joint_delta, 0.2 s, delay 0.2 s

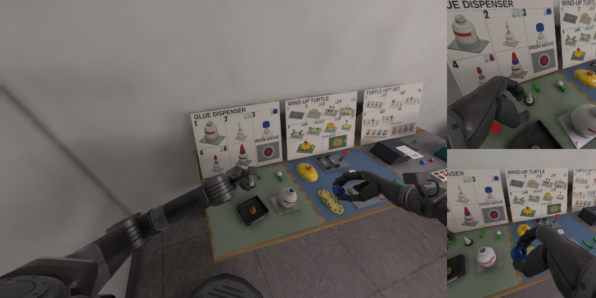R joints 116 86 -123 122 -104 31 -120, 439 -284 157, 7 56 -83, 99 -12 0, 30, tips 15 25 124, 24 70 125, 6 70 125, -10 43 56, -22 42 51. L joints 34 22 -51 120 6 -83 93, 465 7 75, 21 -53 -82, -93 -37 0, 28, tips 15 -25 124, 24 -68 125, 7 -68 125, -10 -40 66, -21 -39 59. Torso joints 264. Base. Camera 107 17 580, 72 17 -67, 22 -98 -2

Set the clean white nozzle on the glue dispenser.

R500499500499501499500485t503529490i498484496m500487495r500500500l500500500 L507501511432501550500499t500500500i500500500m500500500r500500500l500500500 B500500500
